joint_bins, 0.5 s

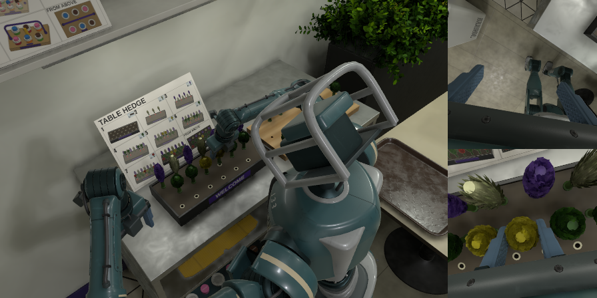R joints 80 49 -80 116 65 -93 82, 470 -205 967, 33 -11 -94, -29 -96 0, 41. L joints 129 64 -94 110 117 -112 50, 361 298 1183, 1 0 -100, 0 -100 0, 110. Torso joints 398. Base. Camera -81 519 1897, 41 -57 -71, -84 -53 -6

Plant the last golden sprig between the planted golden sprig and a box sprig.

121 128 125 127 120 134 129 73 128 127 128 127 128 128 128 255 128 128 128 128
